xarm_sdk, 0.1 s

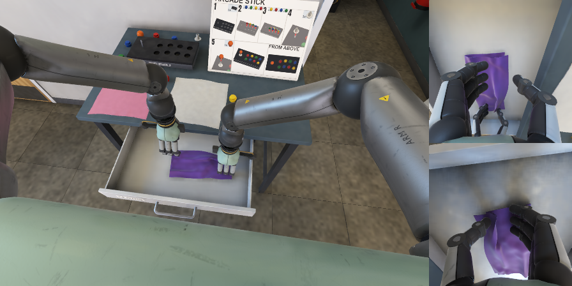R 460 8 728, 3 1 -100, -100 1 -3, 33, tips 0 -26 145, 23 24 146, 0 25 147, -23 25 146. L 481 214 801, -1 0 -100, 100 -1 -1, 44, tips 0 32 145, 23 -30 147, 0 -30 147, -23 -31 147. Base. Head 8 60. Camera 122 11 1476, 49 7 -87, 14 -99 0
right.set_servo_cartesian([459.6, 7.7, 728.0, -178.2, 0.5, -90.6])
right.set_gripper_position(225)
right.move_thumb(0.0, -26.2, 144.9)
right.move_index(23.0, 24.1, 146.3)
right.move_middle(0.0, 24.8, 147.0)
right.move_ring(-23.0, 24.8, 146.3)
left.set_servo_cartesian([480.6, 214.3, 800.8, -179.6, 0.2, 89.1])
left.set_gripper_position(299)
left.move_thumb(0.0, 31.9, 145.0)
left.move_index(23.0, -29.9, 146.5)
left.move_middle(0.0, -30.1, 146.5)
left.move_ring(-23.0, -30.5, 146.5)
base.move(0.0, 0.0, 0.0)
head.move(8.0, 59.9)

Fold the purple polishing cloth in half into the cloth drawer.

right.set_servo_cartesian([458.8, 7.1, 724.3, -176.2, 0.3, -90.5])
right.set_gripper_position(228)
right.move_thumb(0.0, -26.4, 145.4)
right.move_index(23.0, 24.2, 146.5)
right.move_middle(0.0, 24.9, 147.2)
right.move_ring(-23.0, 25.9, 146.5)
left.set_servo_cartesian([480.7, 214.3, 800.7, -179.6, 0.2, 89.2])
left.set_gripper_position(302)
left.move_thumb(0.0, 33.0, 144.6)
left.move_index(23.0, -30.2, 146.6)
left.move_middle(0.0, -30.9, 145.8)
left.move_ring(-23.0, -30.0, 146.7)
head.move(7.9, 59.7)
